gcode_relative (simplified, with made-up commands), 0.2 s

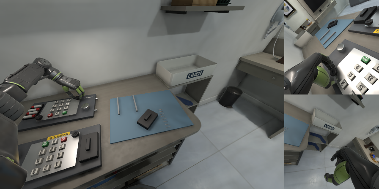R 352 -384 235, -1 0 -100, 100 0 -1, 28, tips 15 17 124, 15 77 125, 6 43 74, -10 40 66, -21 39 60. L 500 493 45, 0 0 -100, -20 98 0, 25, tips 16 -26 124, 23 -67 125, 6 -66 125, -10 -42 56, -22 -42 51. Base. Head 10 41. Camera 105 15 473, 75 14 -65, 18 -98 0

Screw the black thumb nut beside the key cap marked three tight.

T1 G91 G1 X0.0 Y0.0 Z0.0 A0.0 B0.0 C0.0 S28.4
T2 G91 G1 X-0.9 Y-0.8 Z-0.1 A0.0 B0.1 C19.7 S28.7
T2 M100 (index) -0.4 1.3 -0.1
